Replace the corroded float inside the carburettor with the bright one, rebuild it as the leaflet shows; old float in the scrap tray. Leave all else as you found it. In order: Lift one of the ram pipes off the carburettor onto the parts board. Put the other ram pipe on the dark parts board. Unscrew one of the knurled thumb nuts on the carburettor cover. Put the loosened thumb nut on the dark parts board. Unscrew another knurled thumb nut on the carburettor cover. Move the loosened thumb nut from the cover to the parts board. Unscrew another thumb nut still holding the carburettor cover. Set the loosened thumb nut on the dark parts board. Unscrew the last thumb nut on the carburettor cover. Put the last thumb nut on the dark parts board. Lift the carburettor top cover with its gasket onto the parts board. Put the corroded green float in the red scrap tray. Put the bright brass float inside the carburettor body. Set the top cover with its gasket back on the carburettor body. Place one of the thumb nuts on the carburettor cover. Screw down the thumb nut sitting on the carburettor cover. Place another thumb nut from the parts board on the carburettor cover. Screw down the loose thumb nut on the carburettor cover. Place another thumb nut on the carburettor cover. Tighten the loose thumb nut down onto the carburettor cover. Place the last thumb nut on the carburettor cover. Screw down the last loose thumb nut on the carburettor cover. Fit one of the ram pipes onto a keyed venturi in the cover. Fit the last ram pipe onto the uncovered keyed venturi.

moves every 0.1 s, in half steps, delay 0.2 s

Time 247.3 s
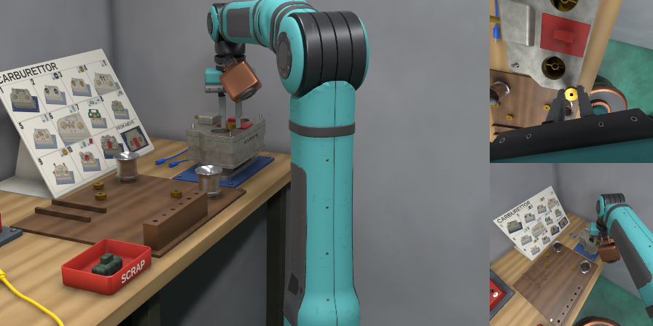C518 R492606647500600500600500503022

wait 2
R501500498500502500500
R501502498500516500500
R501506498500530500500
R501508498500542500500
R501508498500542500500
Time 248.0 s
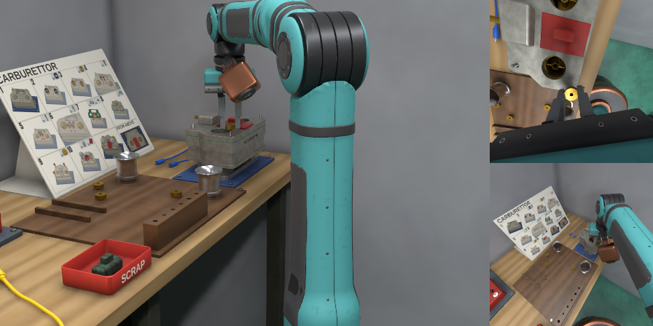C518 R492606647500600500600500501022

R499504497502532501500
hold
R500498496
hold
